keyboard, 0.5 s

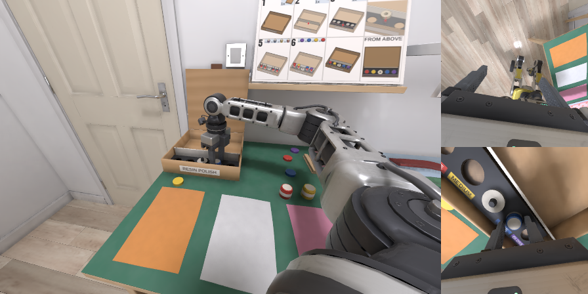R -14 321 458, 0 100 0, 59 0 81, 42. L -367 -9 -32, 0 100 0, 74 0 67, 110. Base. Head -42 30. Camera 370, 0 50 87, 100 0 0

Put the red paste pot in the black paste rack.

R> d47 r35 s30 z3
